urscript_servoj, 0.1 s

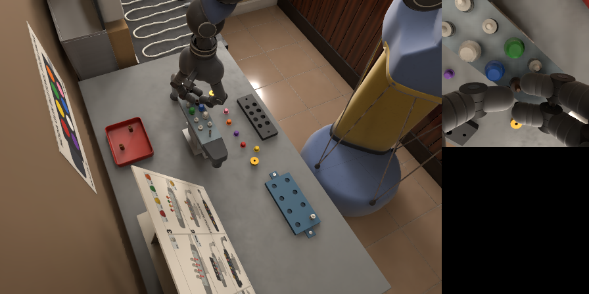R joints -4 129 -20 113 -54 23 -148, 513 -724 135, -1 -7 -100, -11 -99 7, 1, tips 0 -13 158, 15 14 161, -15 7 158. Torso joints 580. Base. Camera 992 -527 769, -49 -12 -86, -34 94 6
servoj([-0.0743, 2.2510, -0.3420, 1.9770, -0.9485, 0.3989, -2.5797])
rq_move(253)
set_thumb([0.000, -0.013, 0.158])
set_index([0.015, 0.014, 0.161])
set_middle([-0.015, 0.007, 0.158])
set_torso([0.580])
set_base([0.000, 0.000, 0.0000])

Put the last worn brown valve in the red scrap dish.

servoj([-0.0718, 2.2526, -0.3428, 1.9773, -0.9494, 0.4012, -2.5805])
rq_move(255)
set_thumb([0.000, -0.009, 0.156])
set_index([0.015, 0.007, 0.158])
set_base([0.000, 0.000, -0.0001])
